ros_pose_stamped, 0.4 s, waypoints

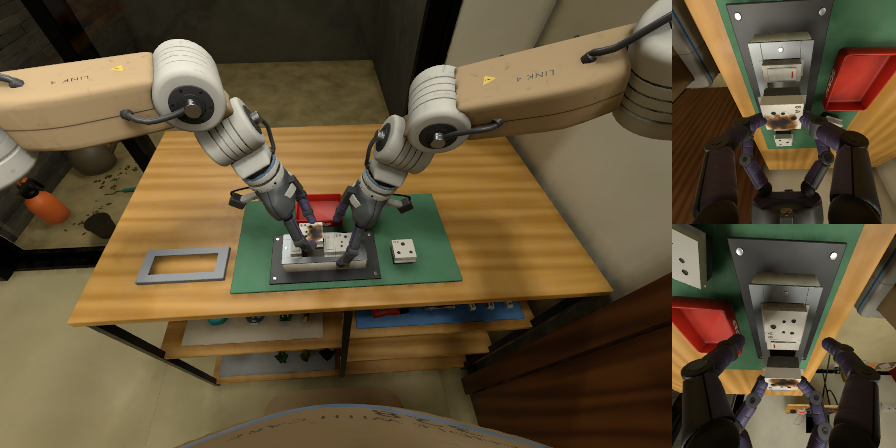R 418 -28 920, 0 37 -93, -100 -1 0, 91, tips 0 -54 146, 0 54 147. L 418 27 949, 0 -38 -93, 100 1 0, 37, tips 0 26 145, 0 -28 146. Base. Camera 96 -4 1385, 61 -3 -79, -5 -100 0
right_pose: {position: {x: 0.4178, y: -0.0275, z: 0.9196}, orientation: {x: -0.697, y: 0.691, z: 0.136, w: 0.134}}
right_gripper: {position: 0.0911}
right_thumb: {thumb_x: 0.0000, thumb_y: -0.0542, thumb_z: 0.1463}
right_index: {index_x: 0.0000, index_y: 0.0535, index_z: 0.1467}
left_pose: {position: {x: 0.4181, y: 0.0270, z: 0.9485}, orientation: {x: 0.692, y: 0.696, z: -0.137, w: 0.135}}
left_gripper: {position: 0.0370}
left_thumb: {thumb_x: 0.0000, thumb_y: 0.0259, thumb_z: 0.1450}
left_index: {index_x: 0.0000, index_y: -0.0277, index_z: 0.1458}
base: {forward: 0.0000, left: 0.0000, turn_left: 0.000}

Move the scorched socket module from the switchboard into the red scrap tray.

right_pose: {position: {x: 0.4196, y: -0.0347, z: 0.9258}, orientation: {x: -0.672, y: 0.719, z: 0.119, w: 0.132}}
right_gripper: {position: 0.0676}
right_thumb: {thumb_x: 0.0000, thumb_y: -0.0422, thumb_z: 0.1463}
right_index: {index_x: 0.0000, index_y: 0.0415, index_z: 0.1467}
left_pose: {position: {x: 0.4225, y: 0.0267, z: 0.9587}, orientation: {x: 0.677, y: 0.711, z: -0.134, w: 0.137}}
left_gripper: {position: 0.0222}
left_thumb: {thumb_x: 0.0000, thumb_y: -0.0094, thumb_z: 0.1274}
left_index: {index_x: 0.0000, index_y: 0.0226, index_z: 0.1167}
base: {forward: 0.0001, left: -0.0001, turn_left: 0.000}
